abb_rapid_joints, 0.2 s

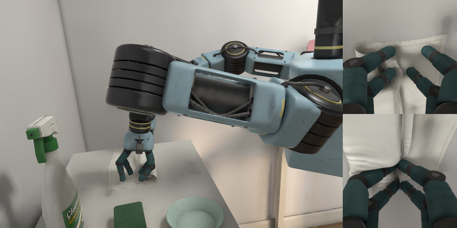R joints 105 -5 -122 56 104 -58 18, 626 34 25, 37 5 -93, 70 64 31, 0, tips 19 -11 131, 19 4 132, -19 7 133, -19 -8 133. L joints 117 42 -124 106 -85 72 97, 493 205 25, 13 11 -98, 77 61 17, 35, tips 19 37 133, 19 -13 131, -19 -13 131, -19 18 133. Torso joints 563. Base. Camera 37 694 399, 52 -80 -29, -85 -53 -7
T_ROB_R: MoveAbsJ [104.9,-4.6,-122.2,55.5,104.3,-57.7,18.0], vmax, fine, tool0;
T_ROB_R: g_MoveTo 0.0;
T_ROB_R: Set_thumb [18.5,-11.1,131.4];
T_ROB_R: Set_index [18.6,4.0,132.2];
T_ROB_R: Set_middle [-18.6,7.5,133.2];
T_ROB_R: Set_ring [-18.6,-7.7,132.8];
T_ROB_L: MoveAbsJ [117.3,41.8,-124.3,105.9,-84.7,71.6,97.2], vmax, fine, tool0;
T_ROB_L: g_MoveTo 34.6;
T_ROB_L: Set_thumb [18.5,37.4,133.0];
T_ROB_L: Set_index [18.6,-13.4,130.7];
T_ROB_L: Set_middle [-18.6,-13.4,131.1];
T_ROB_L: Set_ring [-18.6,17.7,133.2];
Set_torso [562.5];
Set_base [0.0,0.0,0.0];

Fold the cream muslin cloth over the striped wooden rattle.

T_ROB_R: MoveAbsJ [104.9,-4.6,-122.2,55.5,104.2,-57.7,18.0], vmax, fine, tool0;
T_ROB_R: Set_thumb [18.6,12.2,118.8];
T_ROB_R: Set_index [18.6,-28.2,109.2];
T_ROB_R: Set_middle [-18.6,-27.6,109.1];
T_ROB_R: Set_ring [-18.6,26.9,109.1];
T_ROB_L: g_MoveTo 44.8;
T_ROB_L: Set_thumb [18.5,46.7,131.2];
T_ROB_L: Set_index [18.6,-13.8,130.9];
T_ROB_L: Set_middle [-18.6,-13.7,131.1];
T_ROB_L: Set_ring [-18.6,25.7,133.2];
Set_base [0.1,0.0,0.0];
